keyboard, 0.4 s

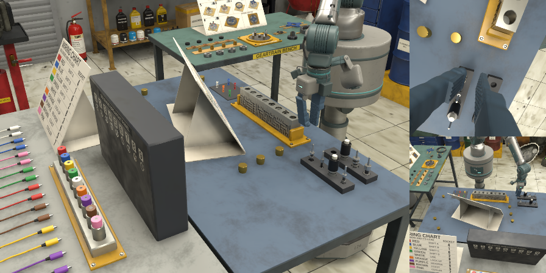R 307 601 1128, 0 100 1, 88 -1 48, 20. Base. Camera 726, -1 50 87, 100 2 0

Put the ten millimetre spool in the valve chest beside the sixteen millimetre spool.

> w1 B -2 48 0.0
